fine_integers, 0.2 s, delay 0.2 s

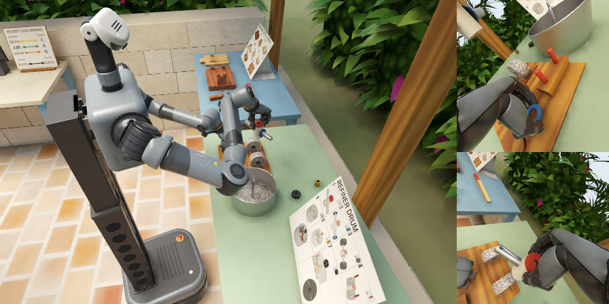R 588 -13 256, 0 -1 -100, 97 26 0, 35, tips 16 20 124, 26 71 125, 6 72 124, -14 43 56. L 492 90 27, 0 0 -100, -69 72 0, 33, tips 17 -19 123, 25 -68 124, 6 -68 125, -13 -40 65. Base. Camera 84 -892 1011, 28 68 -67, 92 -39 -2
58759,-1263,25646,19055,24883,-100,3487,1649,2039,12355,2574,7129,12464,560,7222,12429,-1359,4310,5624,49164,8963,2729,11712,-29121,-57,3252,1689,-1933,12343,2546,-6822,12444,560,-6849,12493,-1313,-4022,6532,0,0,0

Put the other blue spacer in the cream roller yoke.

58707,-1262,25821,19050,24876,-95,2028,2016,5225,11360,2477,5456,11968,560,5660,11843,-1339,4320,5626,49200,8966,4494,11714,-29125,-53,1678,1778,-3902,11951,2448,-5950,12170,560,-5743,12091,-1316,-4022,6113,-1,0,-1
